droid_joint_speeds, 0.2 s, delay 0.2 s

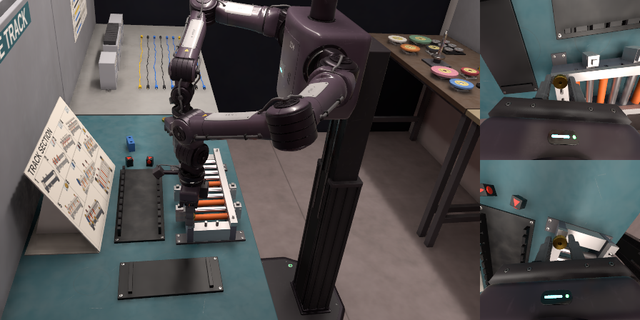R joints 96 24 -118 101 -64 0 53, 439 -89 86, 0 0 -100, -92 -39 0, 33. L joints 93 56 -114 106 -68 -4 -54, 438 272 87, 0 0 -100, -21 -98 0, 33. Torso joints 857. Base. Camera 533 1241 898, -19 -82 -53, -98 17 8

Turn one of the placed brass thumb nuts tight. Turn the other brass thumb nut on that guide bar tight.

[0.22, -0.12, -0.32, 0.05, 0.32, 0.12, -2.01, 0.70, -0.22, 0.02, 0.24, -0.08, -0.09, -0.04, 2.11, 0.70, 0.010, 0.000, 0.000, 0.00]
